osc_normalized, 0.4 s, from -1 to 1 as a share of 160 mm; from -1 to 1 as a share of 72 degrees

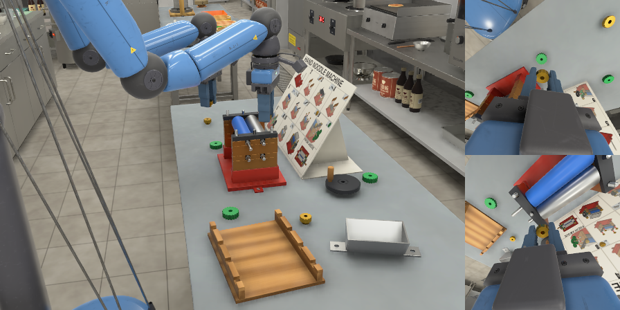R 544 -119 190, 0 0 -100, 63 78 0, 26. L 486 165 150, 1 1 -100, 80 60 1, 26. Base. Camera 64 -1124 600, 32 85 -42, 93 -37 -4

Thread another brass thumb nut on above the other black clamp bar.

[0.002, 0.007, -0.007, -0.002, 0.000, 0.004, 1.00, 0.006, -0.494, 0.179, 0.001, 0.001, 0.135, 0.99, 0.000, 0.000, 0.000]
